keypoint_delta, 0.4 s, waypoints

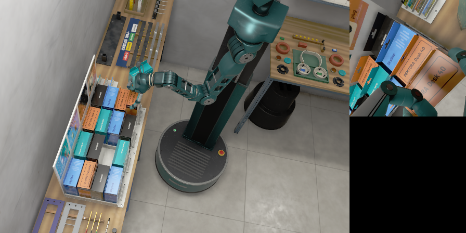R -15 1369 942, -52 85 8, 84 53 -12, 106, tips 0 27 99, 67 39 152, -69 40 152. Base. Camera 1594, 13 85 51, 99 -15 0

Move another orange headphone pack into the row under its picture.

R501554501512507497487491500t500500500i491495502m509495502 B500500500
